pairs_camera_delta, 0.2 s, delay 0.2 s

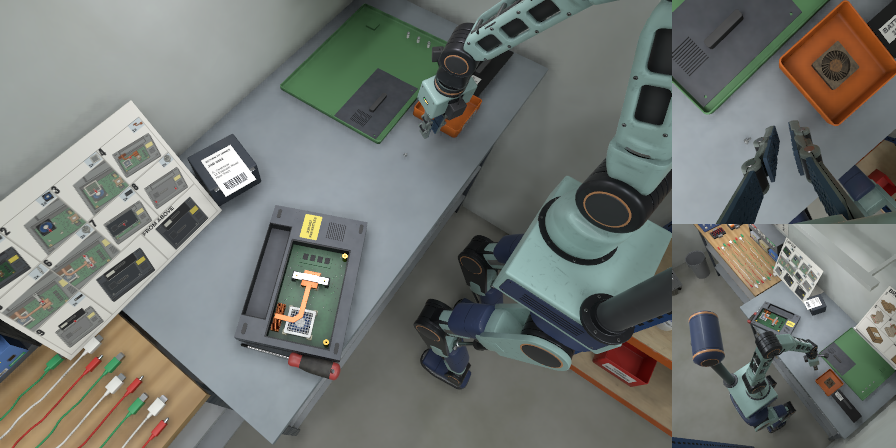R 224 -227 1025, 0 27 96, 90 -43 12, 17. Base. Camera 884, 0 -45 -89

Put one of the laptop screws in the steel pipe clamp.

position x=-23 y=+14 z=-2 rotation rx=+12.6 ry=+9.6 rz=+25.4 | base forward=+0 left=+0 turn_left=+0.0
